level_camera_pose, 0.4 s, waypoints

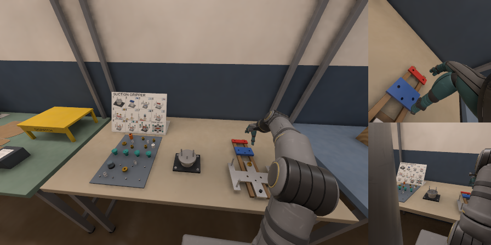R 368 459 521, 0 100 0, 10 0 99, 81, tips 13 -10 103, 18 89 104, 3 90 105. Base. Camera 589, 0 57 82, 100 0 0
R592615380500600500510500599081t500500500i500500500m500500500 B500500500

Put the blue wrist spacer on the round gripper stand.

R592620380500600500510500600081
